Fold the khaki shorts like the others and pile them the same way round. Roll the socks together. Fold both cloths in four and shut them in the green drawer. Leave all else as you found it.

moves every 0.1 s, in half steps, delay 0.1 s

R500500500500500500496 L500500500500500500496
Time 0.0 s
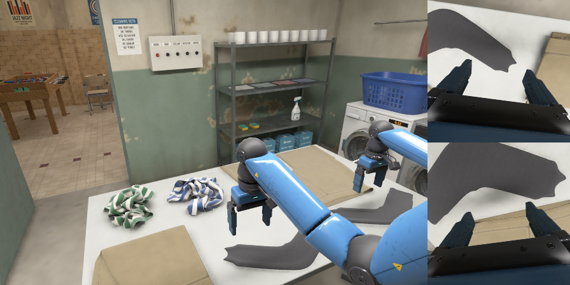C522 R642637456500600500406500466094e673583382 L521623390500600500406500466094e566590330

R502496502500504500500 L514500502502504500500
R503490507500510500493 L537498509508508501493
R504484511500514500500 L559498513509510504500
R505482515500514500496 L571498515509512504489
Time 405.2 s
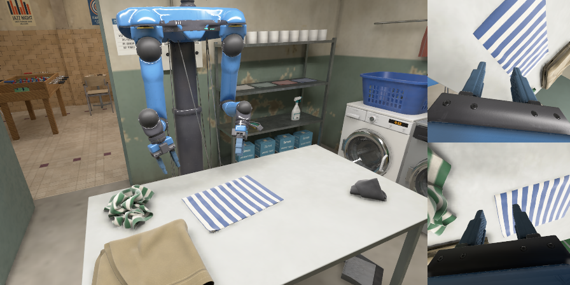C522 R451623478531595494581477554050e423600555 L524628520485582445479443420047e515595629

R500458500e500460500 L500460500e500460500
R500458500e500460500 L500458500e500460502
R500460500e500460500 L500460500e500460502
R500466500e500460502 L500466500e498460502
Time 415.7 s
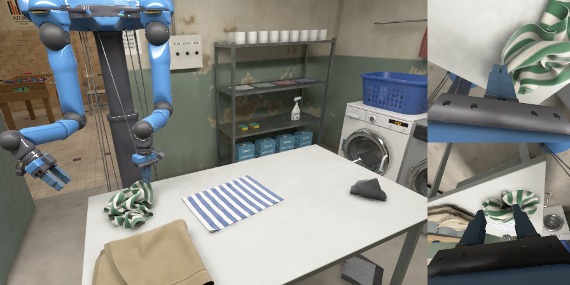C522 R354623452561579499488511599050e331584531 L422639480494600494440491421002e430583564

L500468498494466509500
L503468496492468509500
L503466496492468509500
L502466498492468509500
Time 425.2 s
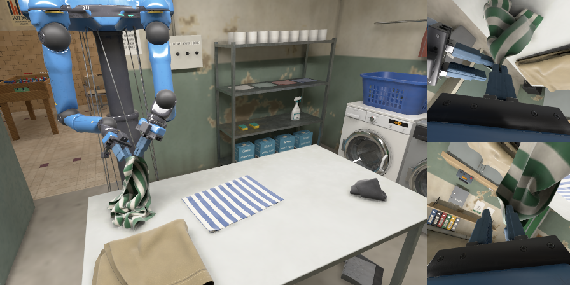C522 R416600454555533423548563561028e317582543 L425597458452580464583528452002e436580551

R502500502
R501502504500500500472
R501504504
R501504504
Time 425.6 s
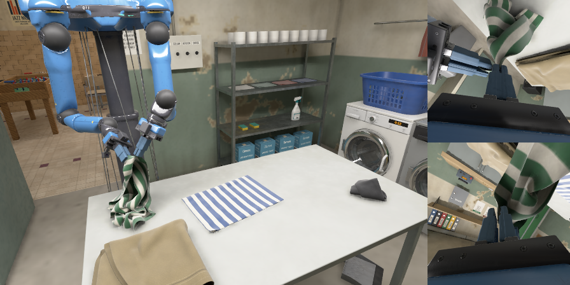C522 R416601454555533423548563561003e317582543 L425597458452580464583528452002e436580551

R503502505
R503502505
R503502505
hold
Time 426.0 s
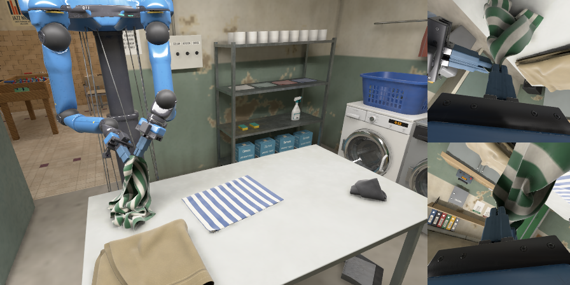C522 R417601455555533423548563561002e317582543 L425597458452580464583528452002e436580551

hold
hold
hold
L500500500500500500514
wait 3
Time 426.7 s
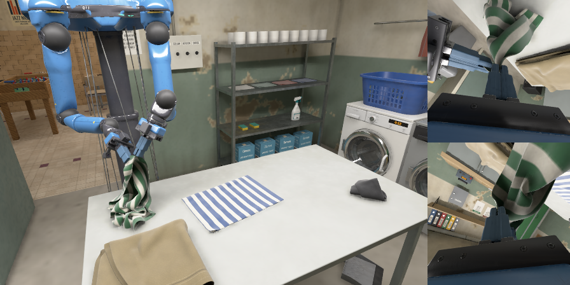C522 R417601455555533423548563561002e317582543 L425597458452580464583528452010e436580551

hold
hold
hold
hold
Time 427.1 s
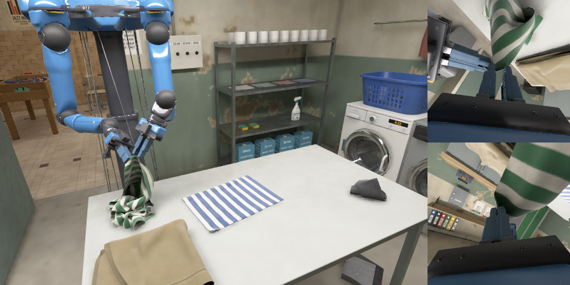C522 R417601455555533423548563561002e317582543 L425597458452580464583528452016e436580551

hold
R492494497 L512474510500500500507
R487488494 L525450521500500500513
R485482493500498502500 L530452524498502500500
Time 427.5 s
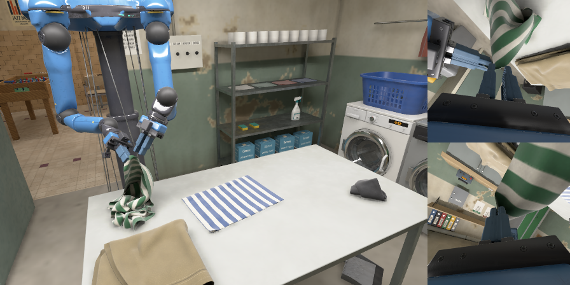C522 R416601455555533423548563561002e316582543 L427593459453580464583527452016e437580551

R485478493497496508500 L531468522496504499508
R487468492494492513500 L532488516494508497500
R492460490491490519500 L531504510491510496500
R494450489488488522500 L529516509491512496500
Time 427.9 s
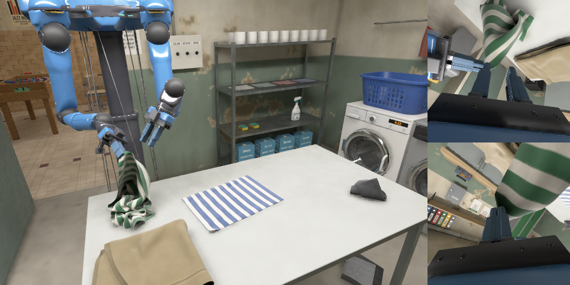C522 R413595453556534424541568561002e316582545 L434588463452579463581524447031e439580551

R496442487488486522500 L529522509491512496505
R497434485488486522500 L527526509489512496500
R497428485488486522500 L527530509489510496500
R497426485488486522500 L525530509491510496500
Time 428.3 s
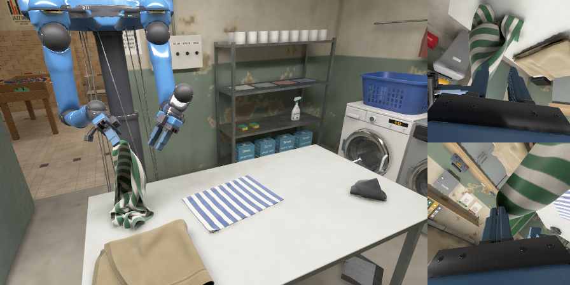C522 R412581450557537427522579557002e320582544 L440593465451578461577517438036e440580555

R499424486488488522500 L523532508491512496504
R499426486490488523500 L521530506489512494500
R499428486490486521500 L519530505489510494500
R499430486491488517500 L519528507491510496500
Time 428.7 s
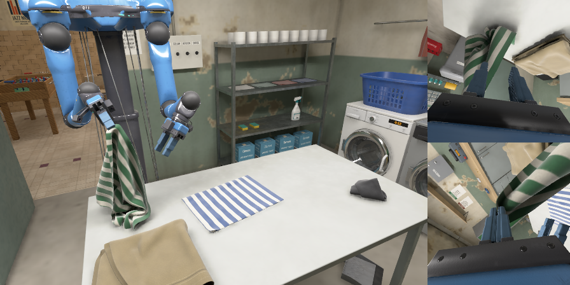C522 R411565447558541430502586552002e328584537 L445600467450576459571509430040e440581558

R498432487493492515500 L517528507492510497500
R496428489494494511500 L517528507491510494500
R496424489494494509500 L517530507491510494503
R498422489496492509500 L515532507491508494500
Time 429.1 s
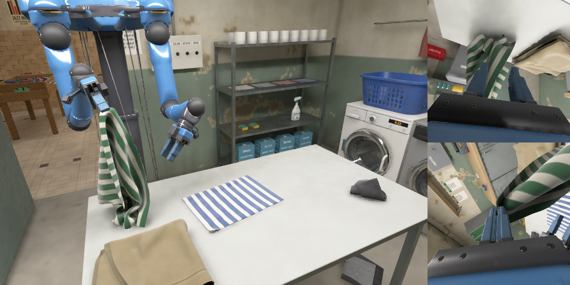C522 R411549444559543431490588547002e339583526 L449607468449575458565502424040e440582560

R498422487496492509500 L515532507491508494504
R498426487496494509500 L513532508491510494500
R498428489496494509500 L513530506491508494505
R499434492494494511500 L511528506493508495500
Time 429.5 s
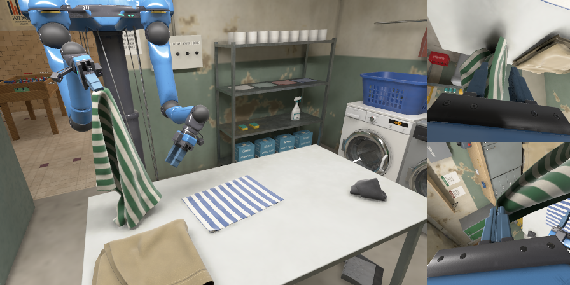C522 R410532442559546433481588543002e352578510 L453614470449574456560494420040e440582562

R499442494494494511500 L509524506493510495506
R499454494496494509500 L507518505491510494500
R499464496497494508500 L506514503491508494500
R498480498497496506500
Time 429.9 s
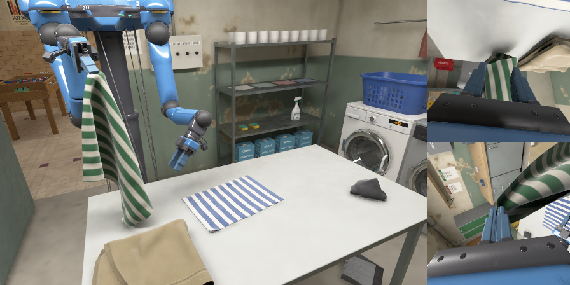C522 R410520440559548435472588539002e362570496 L455619471448573455554486417046e440582563

hold
hold
hold
hold
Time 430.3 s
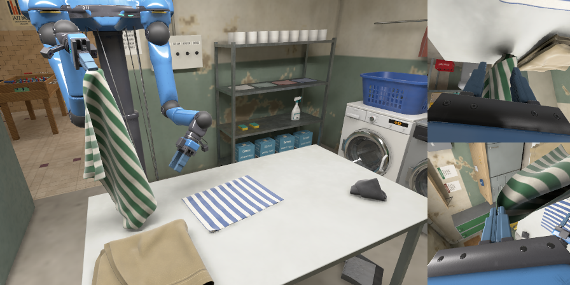C522 R410519440558548435470588538002e363568493 L455620471449573454553485416046e440582563

hold
hold
hold
hold
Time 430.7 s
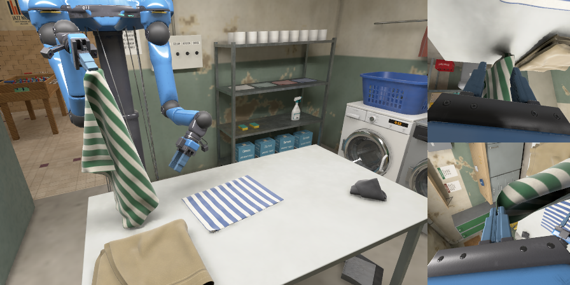C522 R410519440558548435470588538002e363568493 L455620471449573454553485416046e439582563

hold
hold
hold
hold
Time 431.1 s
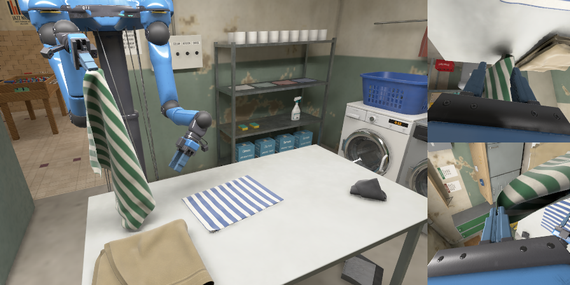C522 R410519440558548435470588538002e363568493 L455620471449573454553485416046e439582563

hold
hold
hold
hold
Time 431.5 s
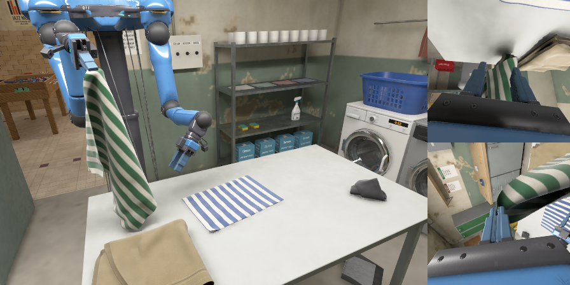C522 R410519440558548435470588538002e363568493 L455620471449573454553485416046e439582563

hold
hold
hold
hold
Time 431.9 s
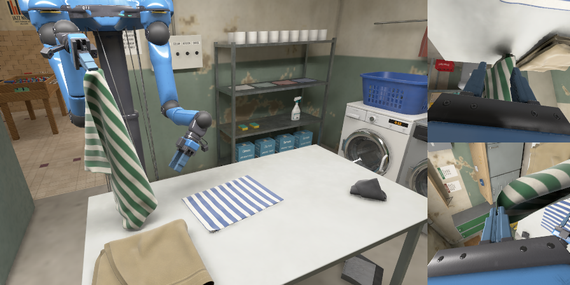C522 R410519440558548435470588538002e363568493 L455620471449573454553485416046e439582563

hold
hold
hold
hold
